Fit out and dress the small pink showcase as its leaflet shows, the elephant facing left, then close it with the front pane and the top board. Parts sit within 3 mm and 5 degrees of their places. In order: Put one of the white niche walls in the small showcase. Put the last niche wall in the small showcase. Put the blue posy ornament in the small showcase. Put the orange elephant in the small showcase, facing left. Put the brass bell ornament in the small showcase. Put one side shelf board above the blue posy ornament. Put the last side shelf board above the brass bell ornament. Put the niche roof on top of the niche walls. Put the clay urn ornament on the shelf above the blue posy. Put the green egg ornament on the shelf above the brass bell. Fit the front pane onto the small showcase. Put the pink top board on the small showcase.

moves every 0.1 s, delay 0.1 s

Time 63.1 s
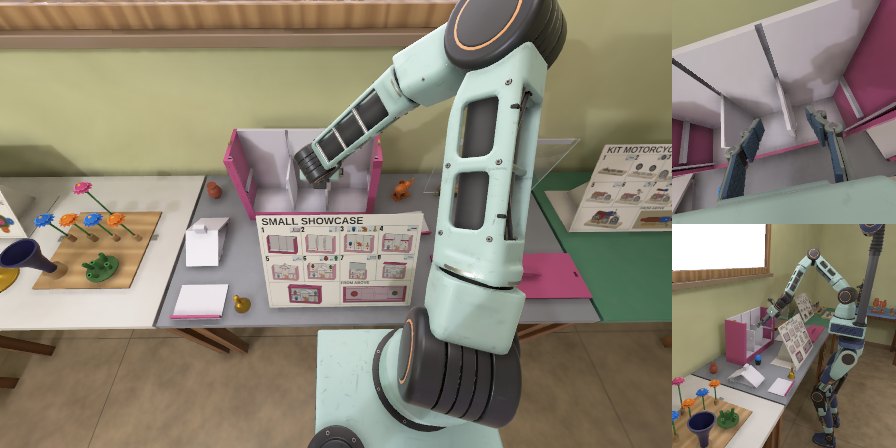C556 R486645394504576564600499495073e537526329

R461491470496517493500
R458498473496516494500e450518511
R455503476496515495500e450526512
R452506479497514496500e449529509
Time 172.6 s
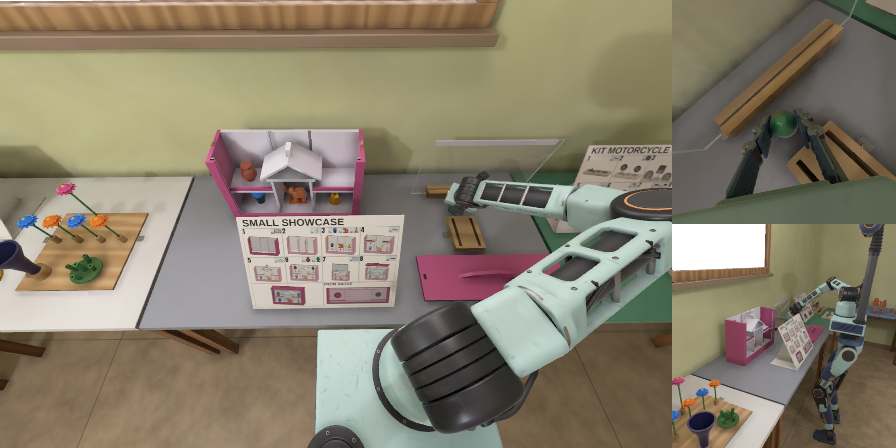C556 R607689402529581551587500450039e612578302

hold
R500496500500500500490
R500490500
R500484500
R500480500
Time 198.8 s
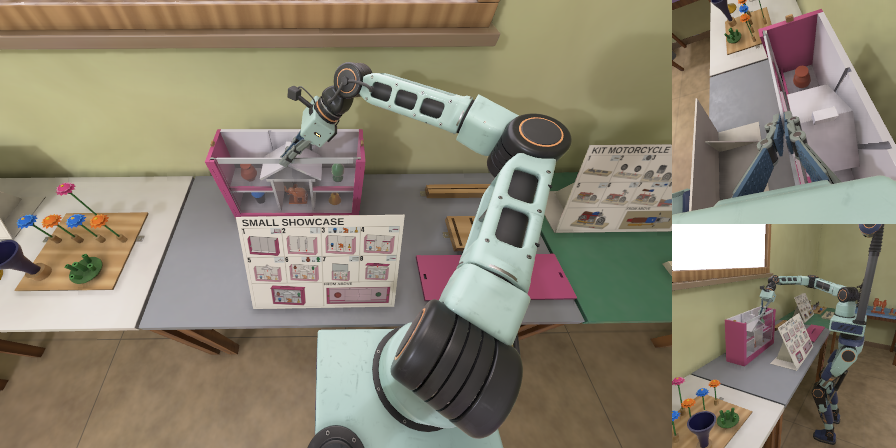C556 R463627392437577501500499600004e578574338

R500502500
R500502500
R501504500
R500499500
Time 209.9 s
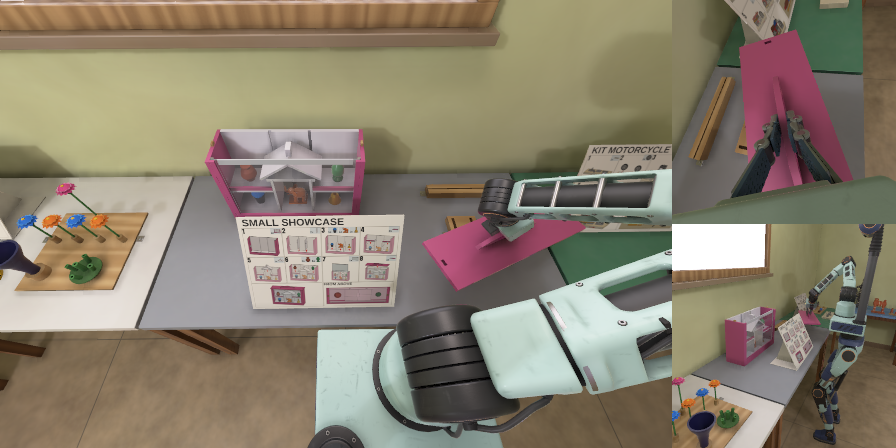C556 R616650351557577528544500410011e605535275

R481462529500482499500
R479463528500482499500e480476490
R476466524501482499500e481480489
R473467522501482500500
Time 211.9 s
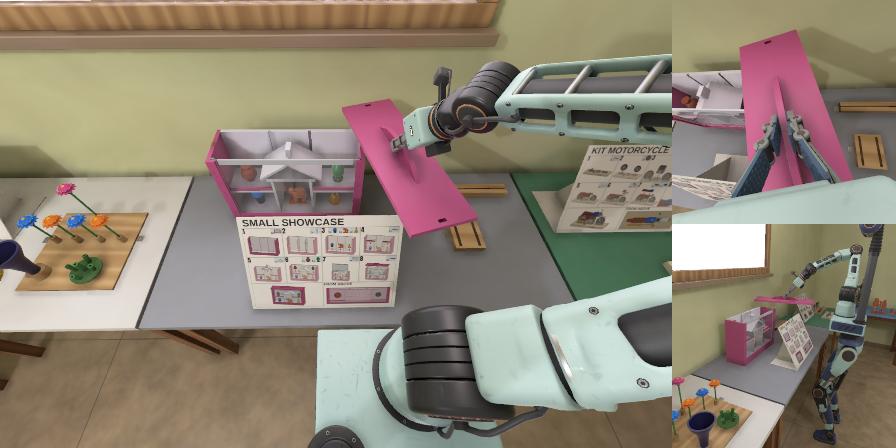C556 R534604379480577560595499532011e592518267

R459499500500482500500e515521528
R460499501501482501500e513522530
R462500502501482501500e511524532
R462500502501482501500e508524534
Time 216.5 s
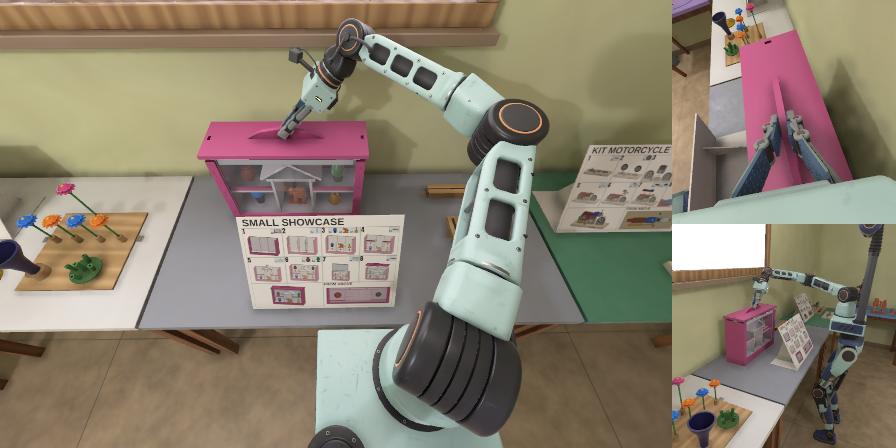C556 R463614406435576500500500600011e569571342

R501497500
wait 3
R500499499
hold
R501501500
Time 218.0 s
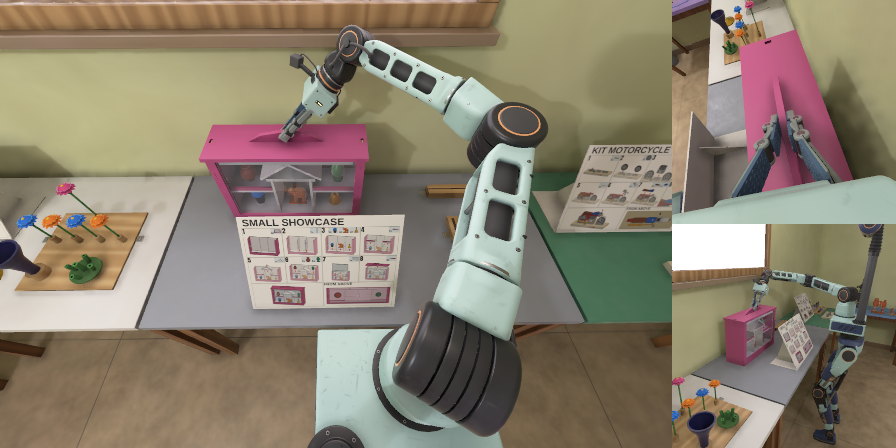C556 R463617406435576500500500600011e569572342

R500503499
hold
R500498500
hold
hold
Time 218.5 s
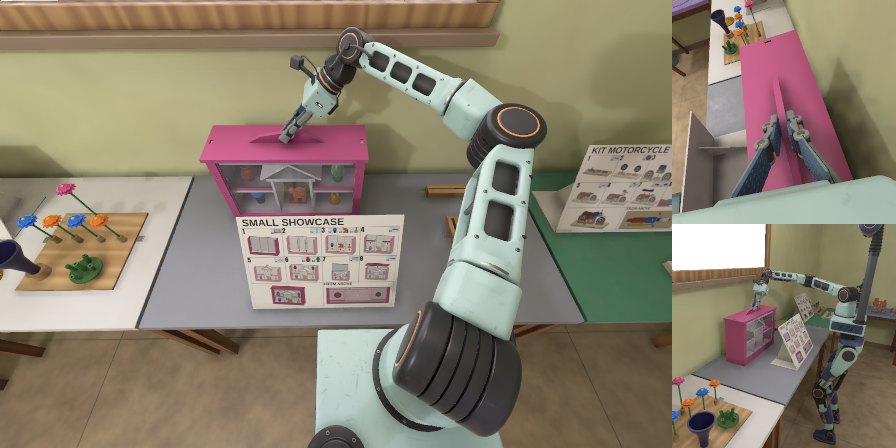C556 R463617407435576500500500600011e569573342

hold
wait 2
R500500499500500500540
R500500499500500500540
R500501499500501499540
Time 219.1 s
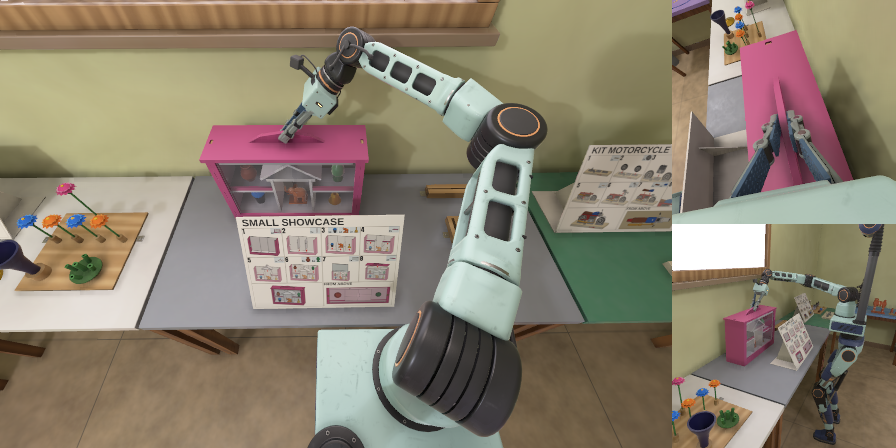C556 R463617406435576500500500600017e569573342

R500501500500501499540
R500501500500500500534
hold
R501500500
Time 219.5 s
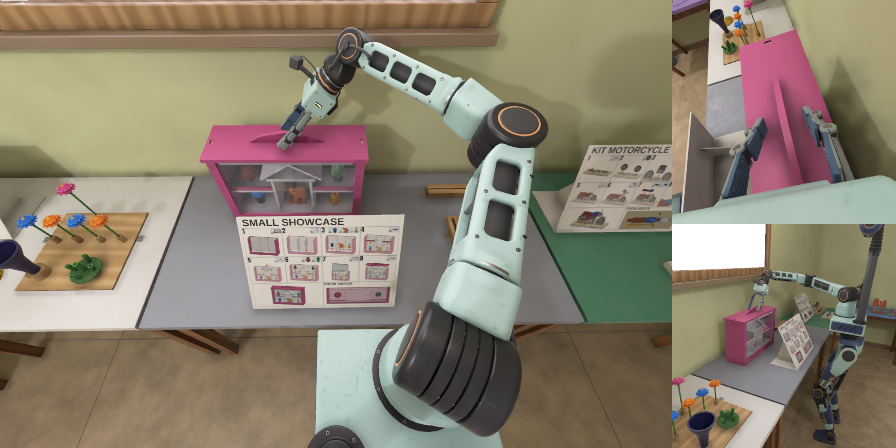C556 R463617406435576501501500600069e569572342

hold
R501497500
R502491500
R504482498
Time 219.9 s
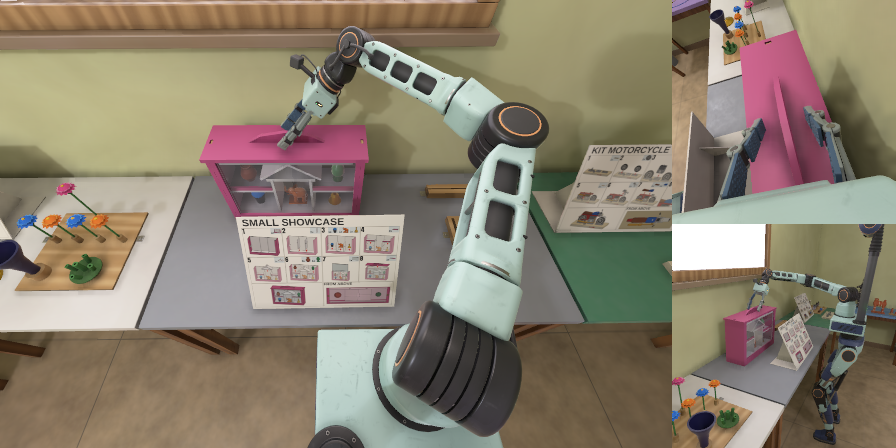C556 R464616406435576501501500600070e569572342

R506474493502499499500
R507469486504499499500
R508472476505499499500
R509477468
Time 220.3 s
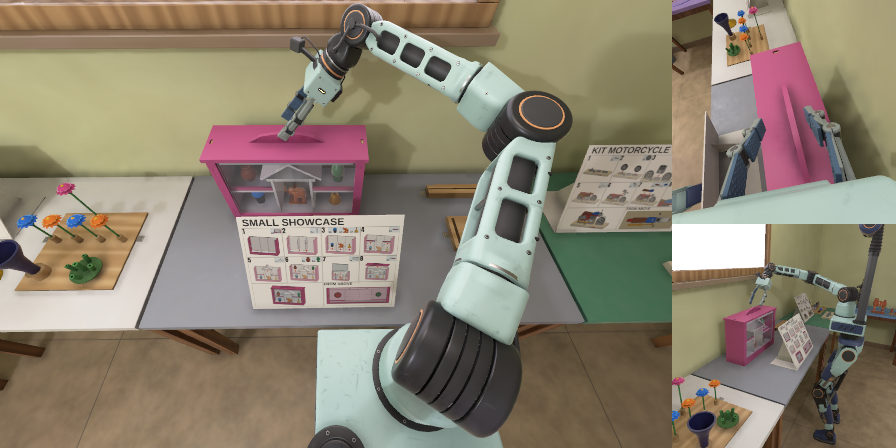C556 R466605402436577503500495600069e572566339

R510482467498500501500
R509486471495501501500
R507490480495500501500
R504493488496500501500
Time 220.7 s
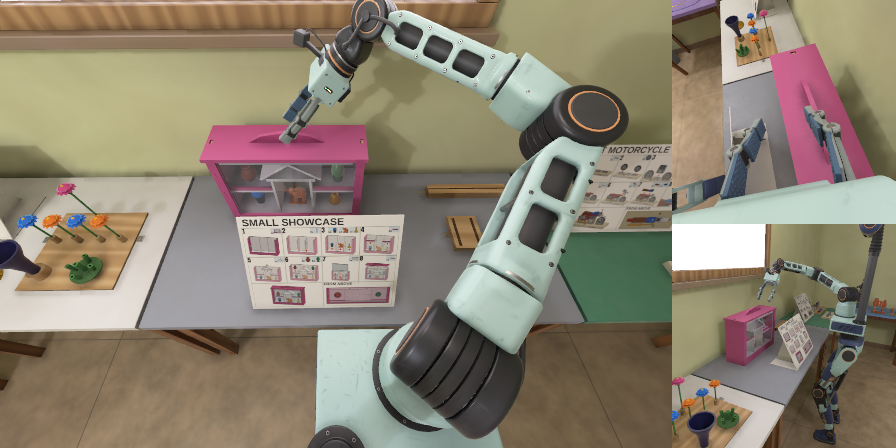C556 R470598388436576503501497600069e582560332

R501496495
hold
R500500500
hold
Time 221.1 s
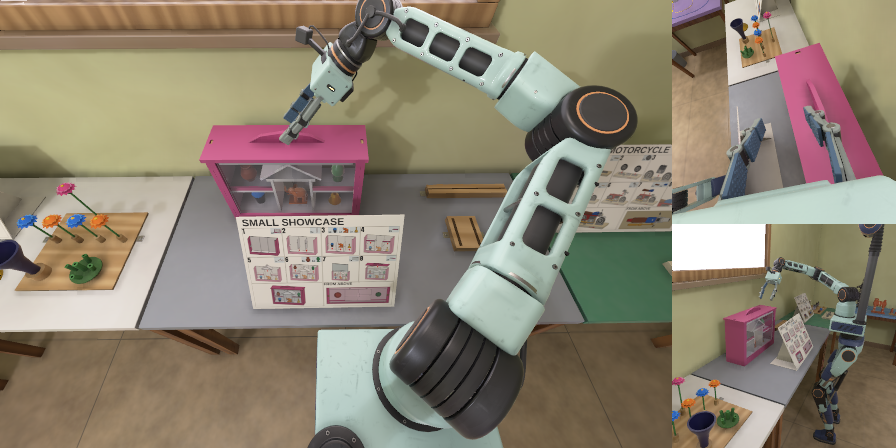C556 R471596386435576501501500600069e583559330

hold
hold
hold
hold
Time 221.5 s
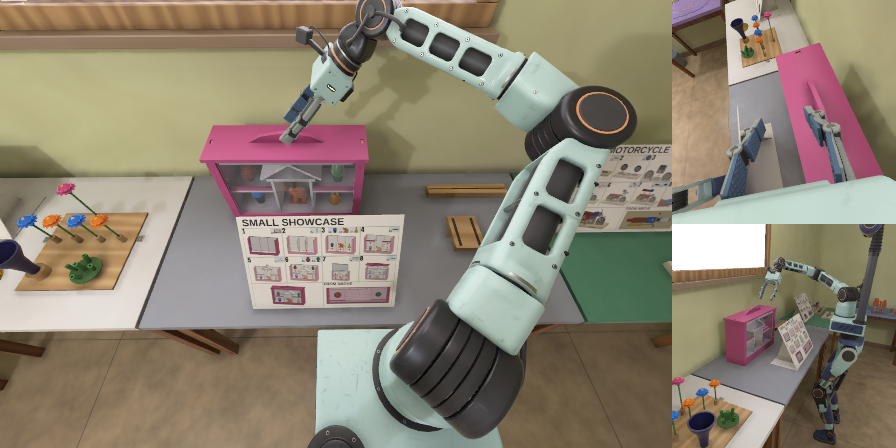C556 R471596386435576501501500600069e583559330

hold
hold
hold
hold
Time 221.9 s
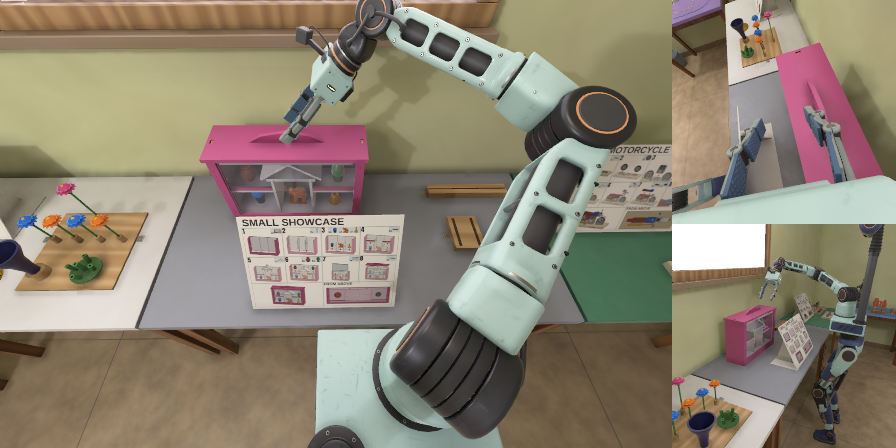C556 R471596386435576501501500600069e583559330

done
